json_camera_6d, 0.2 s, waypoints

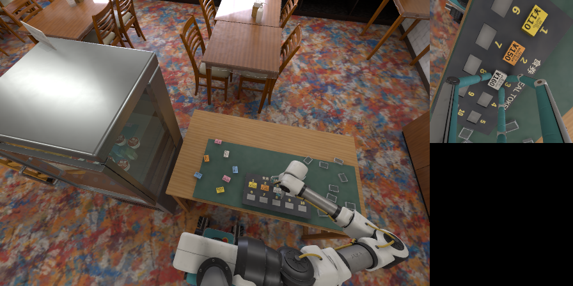R 366 264 1082, 2 47 88, 21 -86 46, 35, tips 0 -34 200, 16 10 199, -16 10 200. Base. Camera 1127, -1 -48 -88
{"arm": {"position": [0.366, 0.264, 1.082], "rotation": [-0.977, -0.178, 0.116, 0.211, -0.864, 0.458], "gripper": 0.035, "thumb": [0.000, -0.034, 0.200], "index": [0.016, 0.010, 0.199], "middle": [-0.016, 0.010, 0.200]}, "base": [0.000, 0.000, 0.000]}

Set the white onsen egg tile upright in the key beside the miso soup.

{"arm": {"position": [0.366, 0.264, 1.082], "rotation": [-0.977, -0.176, 0.118, 0.211, -0.866, 0.453], "gripper": 0.043, "thumb": [0.000, -0.041, 0.200], "index": [0.020, 0.012, 0.199], "middle": [-0.020, 0.013, 0.200]}, "base": [0.000, 0.000, 0.000]}
